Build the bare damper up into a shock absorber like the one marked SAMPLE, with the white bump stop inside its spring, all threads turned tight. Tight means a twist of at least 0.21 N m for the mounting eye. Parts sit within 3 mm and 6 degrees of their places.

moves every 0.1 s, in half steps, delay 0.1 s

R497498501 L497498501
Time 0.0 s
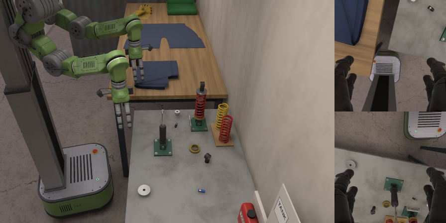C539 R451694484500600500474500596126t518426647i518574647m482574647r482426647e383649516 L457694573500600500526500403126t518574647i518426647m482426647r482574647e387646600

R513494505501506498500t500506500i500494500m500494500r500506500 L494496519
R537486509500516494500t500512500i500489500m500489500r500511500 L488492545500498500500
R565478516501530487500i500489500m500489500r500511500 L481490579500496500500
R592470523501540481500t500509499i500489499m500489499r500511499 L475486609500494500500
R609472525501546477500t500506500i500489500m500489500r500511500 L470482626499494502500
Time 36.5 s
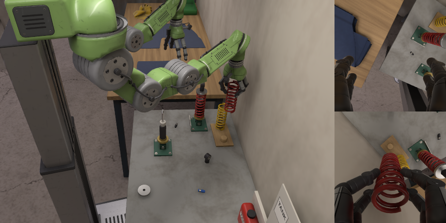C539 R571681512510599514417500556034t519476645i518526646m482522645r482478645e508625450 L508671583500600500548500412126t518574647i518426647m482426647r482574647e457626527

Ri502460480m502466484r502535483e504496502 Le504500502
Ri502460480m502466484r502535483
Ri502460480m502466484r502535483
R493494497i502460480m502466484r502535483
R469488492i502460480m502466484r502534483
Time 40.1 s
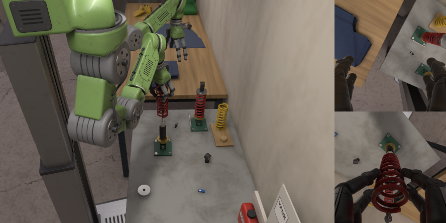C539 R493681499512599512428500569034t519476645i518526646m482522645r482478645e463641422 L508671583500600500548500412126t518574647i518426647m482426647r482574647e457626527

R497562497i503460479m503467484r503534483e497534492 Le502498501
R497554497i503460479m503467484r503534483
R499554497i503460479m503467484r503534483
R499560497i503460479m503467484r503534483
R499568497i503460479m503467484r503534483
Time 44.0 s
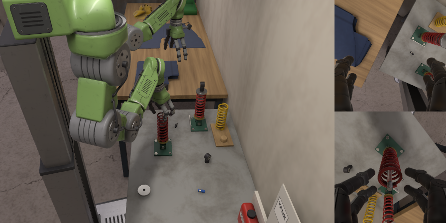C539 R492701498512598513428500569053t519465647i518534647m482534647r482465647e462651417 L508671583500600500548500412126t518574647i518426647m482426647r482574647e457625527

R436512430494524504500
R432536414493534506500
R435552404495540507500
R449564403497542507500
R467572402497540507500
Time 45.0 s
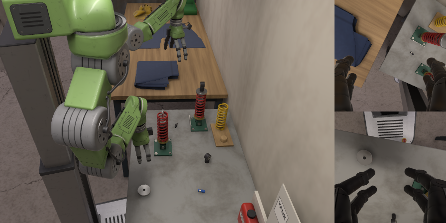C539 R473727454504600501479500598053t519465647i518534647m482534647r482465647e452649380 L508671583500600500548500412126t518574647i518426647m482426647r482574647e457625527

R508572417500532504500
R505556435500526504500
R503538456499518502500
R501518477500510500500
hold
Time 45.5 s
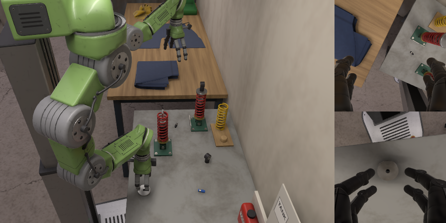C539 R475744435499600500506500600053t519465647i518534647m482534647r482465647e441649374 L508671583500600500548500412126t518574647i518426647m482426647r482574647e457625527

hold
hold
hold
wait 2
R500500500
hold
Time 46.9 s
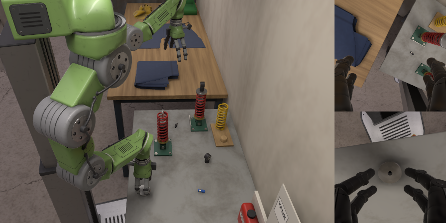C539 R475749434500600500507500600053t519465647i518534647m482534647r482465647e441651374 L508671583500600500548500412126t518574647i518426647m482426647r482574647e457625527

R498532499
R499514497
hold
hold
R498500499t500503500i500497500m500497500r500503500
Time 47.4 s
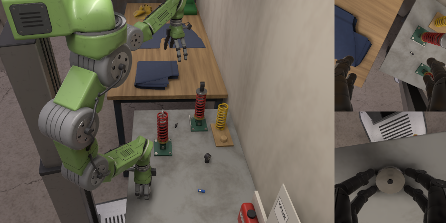C539 R475756434500600500507500600053t519465647i518534647m482534647r482465647e443653377 L508671583500600500548500412126t518574647i518426647m482426647r482574647e457625527

R498502499t500508500i500491500m500491500r500509500
R498502499t500512500i500488500m500488500r500512500
R498502499t500504499i500494499m500494499r500506499
Rt500509497i500485495m500485495r500515495
Rt500517493i500473489m500474489r500527489
Rt500522492i500468487m500469487r500533487
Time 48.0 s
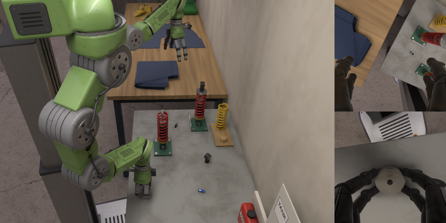C539 R474756434500600500507500600040t519472646i518527647m482527647r482471647e443653377 L508671583500600500548500412126t518574647i518426647m482426647r482574647e457625527

hold
R498496499
R500476500500498500500r500531488e494502489 Le500498500
R502450505500496500500
R514428523500492500500
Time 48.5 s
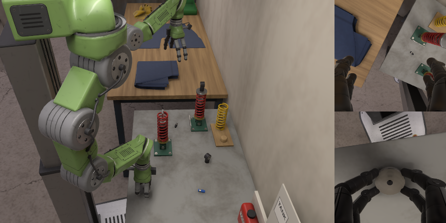C539 R475753434500600500506500600037t519474646i518526646m482525645r482473646e442653376 L508671583500600500548500412126t518574647i518426647m482426647r482574647e457625527

R530414549500486500500
R537406567498482499500
R540404577498482499500
R542402582500482500500
R539402585500482500500
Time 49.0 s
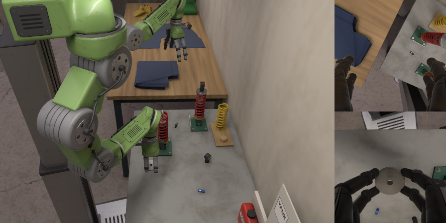C539 R483729450500600500492500600036t519474646i518526646m482525645r482473646e446652382 L508671583500600500548500412126t518574647i518426647m482426647r482574647e457625527

R534404587500482500500
R529404587500480500500
R524404590501480498500
R518406594501482498500
R510410597500480500500
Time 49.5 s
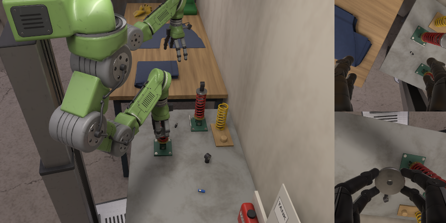C539 R492703474501600501474500597036t519474646i518526646m482525645r482473646e457649402 L508671583500600500548500412126t518574647i518426647m482426647r482574647e457625527

R507418598500480500500
R502442590500482500500
R499468577500482500500
R497504549501486503500
R498530521
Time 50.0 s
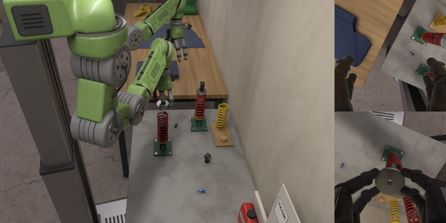C539 R493688499501600500458501591036t519474646i518526646m482525645r482473646e466640426 L508671583500600500548500412126t518574647i518426647m482426647r482574647e457625527

R499528502502498501500
hold
hold
hold
hold
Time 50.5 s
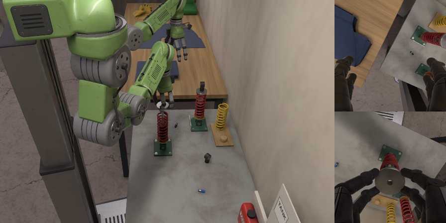C539 R493692500500600500456500590036t519474646i518526646m482525645r482473646e467642428 L508671583500600500548500412126t518574647i518426647m482426647r482574647e457625527

hold
R499506497t499520493i501470488m501471489r501531488
R497514497
R497518497
R499516497
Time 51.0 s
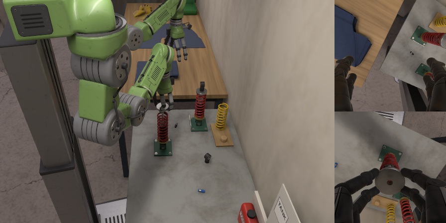C539 R493695500500600500456500590036t519474646i518526646m482525646r482473646e467643428 L508671583500600500548500412126t518574647i518426647m482426647r482574647e457625527

R499520497
R498524499i501470488m501471489r501531488
R498524499i501470488m501471489r501531488
R498522499i501470488m501471489r501531488
R498518499i501470488m501472489r501532487
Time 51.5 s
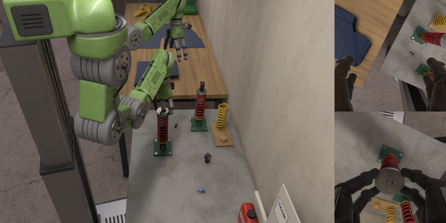C539 R493701500500600500456500590036t519474646i518526646m482525646r482473646e467645428 L508671583500600500548500412126t518574647i518426647m482426647r482574647e457625527

R498516499i501470488m501472489r501532487
Ri501470488m501472489r501532487
Ri501470488m501472489r501531488
R498502499i501470488m501472489r501531488
Ri501470488m501472489r501532487
Rt499515495i501477492m501478493r501525492
Rt500505499i500492498m500492498r500509498
R498500499t500499500i500501500m500501500r500499500
Rt500499500i500501500m500501500r500499500
R497498497t500499500i500502500m500502500r500499500
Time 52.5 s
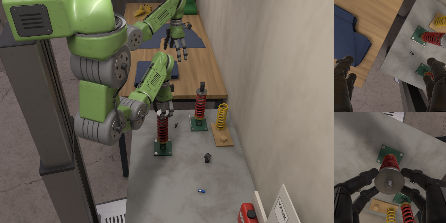C539 R493703500500600500456500590040t519471646i518527646m482526646r482470646e467646428 L508671583500600500548500412126t518574647i518426647m482426647r482574647e457625527

R497498497t500499500i500502500m500502500r500499500
Rt500498500i500503500m500503500r500498500
Rt500498500r500498500
Rt500498500
Rt500500499
Rt499500500i500502500m500502500
Rt499499500
R500500496t499499501m500502500
Rt500499501m500502501
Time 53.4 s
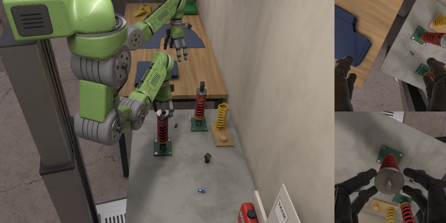C539 R493703500500600500456500590048t519468646i518532646m482531646r482468646e466646427 L508671583500600500548500412126t518574647i518426647m482426647r482574647e457625527

hold
hold
R501476498500504500500
R507456499499510502500i500501501
R531460498499524502500
R560480496499538502500
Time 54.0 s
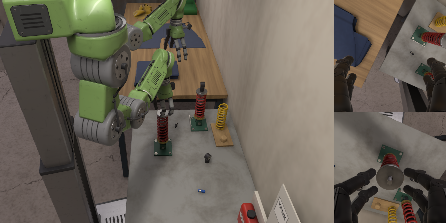C539 R494699500500600500460500591049t519467647i518532646m482533647r482468646e467644428 L508671583500600500548500412126t518574647i518426647m482426647r482574647e457625527

R589506493499550502500
R605530487500558500500
R605552476501560498500
R597566464499558497500
R582576452500558496500
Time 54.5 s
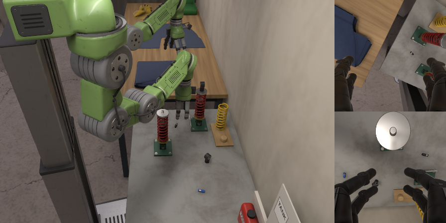C539 R517703497498600500505500600050t519467647i518533647m482533647r482468646e476642433 L508671583500600500548500412126t518574647i518426647m482426647r482574647e457625527

R568582444502556496500
R561586436502556496500
R559586435500556496500
R559584440500556496500
R562574448502554496500
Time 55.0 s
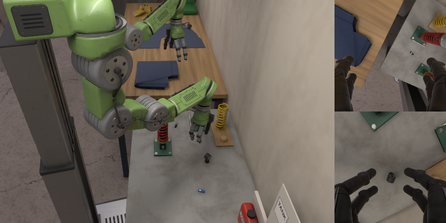C539 R537725483498600499555501583050t519467647i518533647m482533647r482468646e484648430 L508671583500600500548500412126t518574647i518426647m482426647r482574647e457625527

R553556461502544496500
R538536477502530496500
R520516489501516498500
hold
hold
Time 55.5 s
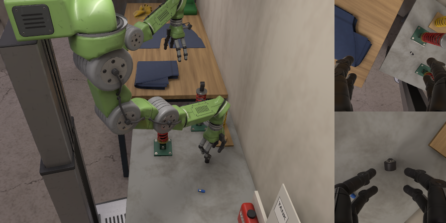C539 R549738474499600500581501559050t519467647i518533647m482533647r482468646e492649430 L508671583500600500548500412126t518574647i518426647m482426647r482574647e457625527

hold
hold
hold
hold
R500500500
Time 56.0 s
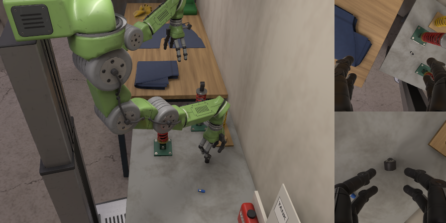C539 R549738474499600500581500559050t519467647i518533647m482533647r482468646e492649430 L508671583500600500548500412126t518574647i518426647m482426647r482574647e457625527

hold
hold
hold
R497522497501496498500t500501500i500499500m500499500e510490508
R497546497501494498500t500507499i500490498m500490498r500509499
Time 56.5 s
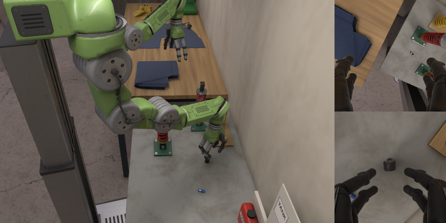C539 R549739475500600500580500559050t519467647i518533647m482533647r482468646e492649430 L508671583500600500548500412126t518574647i518426647m482426647r482574647e457625527

R497550497500494500500t500502500i500497500m500497500r500502501
R497542497t500505499i500493499m500494499r500506499
R499522497t500500501i500501501m500501501r500500501
hold
hold
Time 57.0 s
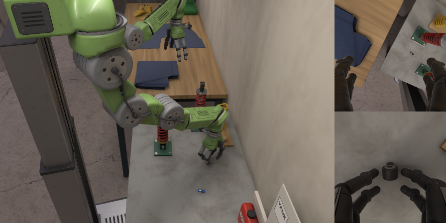C539 R549749474499600500578501562039t519472646i518527646m482528646r482472646e496649433 L508671583500600500548500412126t518574647i518426647m482426647r482574647e457625527

Ri500501500r500499500
hold
R499500497
Rt500507500i500494500m500494500r500507500
R498500499t500512500i500488500m500488500r500512500
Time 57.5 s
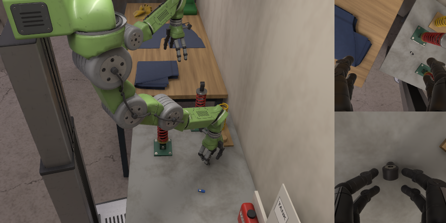C539 R549749474500600500578500562041t519472647i518528647m482528647r482471647e496649433 L508671583500600500548500412126t518574647i518426647m482426647r482574647e457625527

R498500499t500505499i500493499m500493499r500506499
R499502497t500502500i500498500m500498500r500501500
Rt500502499i500499500m500497500r500503500
Rt500507498i500492498m500493498r500507498
Rt500513495i500482494m500483494r500517494
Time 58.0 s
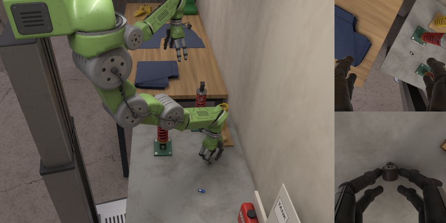C539 R549750474500600500578500562028t519479647i518522647m482520647r482480647e496649433 L508671583500600500548500412126t518574647i518426647m482426647r482574647e457625527

Rt500518493i500474489m500478490r500522490
Rr500517492
R498488499500498500500m500490496r500510496
R499466497500496500500t500517494
R496448498500480500500i500476490
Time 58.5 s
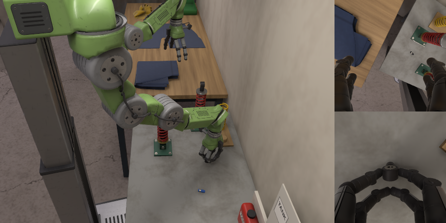C539 R549748474500600500578500563024t519481646i518520646m482506641r482494641e496649433 L508671583500600500548500412126t518574647i518426647m482426647r482574647e457625527

R491444501500456500500
R488444504500438500500
R483446506500432500500
R477446508501430503500t500516494i500477491m500493497r500507497
R472446510499430502500
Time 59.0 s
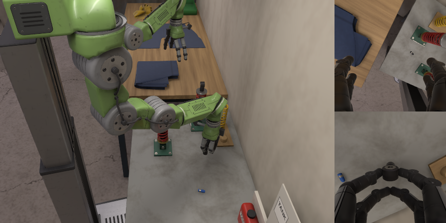C539 R546734476500600500540500592024t519481647i518520646m482506642r482494642e489648429 L508671583500600500548500412126t518574647i518426647m482426647r482574647e457625527

R469448511499432502500t500515494i500478492m500494497r500506497
R467450512499432502500i500479492
R464450513499430502500
R461450516499430502500r500506498
R458450518499430502500
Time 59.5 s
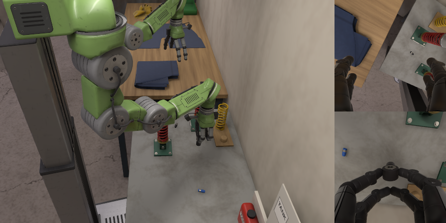C539 R537720479500600500476500597024t519481647i518521646m482506642r482494642e483647427 L508671583500600500548500412126t518574647i518426647m482426647r482574647e457625527

R456452517499430502500
R456454517499432502500
R454454518499432502500t500514495i500480493m500495498r500505498
R451456519499430502500
R451458519499430502500m500496498
